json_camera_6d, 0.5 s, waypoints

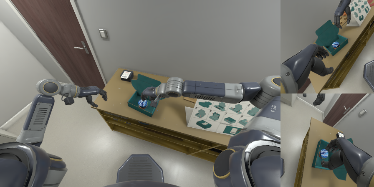R 48 54 593, 0 63 78, -75 -52 42, 45, tips 15 17 124, 21 77 125, 4 77 125, -12 78 122, -27 80 109. L -236 51 557, 18 67 72, -70 60 -38, 45, tips 15 -17 125, 21 -77 125, 4 -77 125, -12 -77 122, -28 -80 109. Base. Head -1 51. Camera 1561, 0 -63 -78
{"right": {"position": [0.048, 0.054, 0.593], "rotation": [-0.665, 0.583, -0.467, -0.747, -0.519, 0.416], "gripper": 0.045, "thumb": [0.015, 0.017, 0.124], "index": [0.021, 0.077, 0.125], "middle": [0.004, 0.077, 0.125], "ring": [-0.012, 0.078, 0.122], "little": [-0.027, 0.080, 0.109]}, "left": {"position": [-0.236, 0.051, 0.557], "rotation": [0.687, 0.439, -0.578, -0.703, 0.603, -0.377], "gripper": 0.045, "thumb": [0.015, -0.017, 0.125], "index": [0.021, -0.077, 0.125], "middle": [0.004, -0.077, 0.125], "ring": [-0.012, -0.077, 0.122], "little": [-0.028, -0.080, 0.109]}, "base": [0.000, 0.000, 0.000], "head": [-0.009, 0.888]}

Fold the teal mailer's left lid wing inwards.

{"right": {"position": [0.048, 0.054, 0.593], "rotation": [-0.665, 0.583, -0.467, -0.747, -0.519, 0.416], "gripper": 0.044, "thumb": [0.015, 0.017, 0.124], "index": [0.021, 0.077, 0.125], "middle": [0.004, 0.077, 0.126], "ring": [-0.012, 0.078, 0.122], "little": [-0.027, 0.080, 0.109]}, "left": {"position": [-0.236, 0.051, 0.557], "rotation": [0.687, 0.440, -0.578, -0.703, 0.603, -0.377], "gripper": 0.045, "thumb": [0.015, -0.017, 0.124], "index": [0.021, -0.077, 0.125], "middle": [0.004, -0.077, 0.126], "ring": [-0.012, -0.077, 0.122], "little": [-0.028, -0.079, 0.109]}, "base": [0.062, 0.125, -0.263], "head": [-0.010, 0.888]}
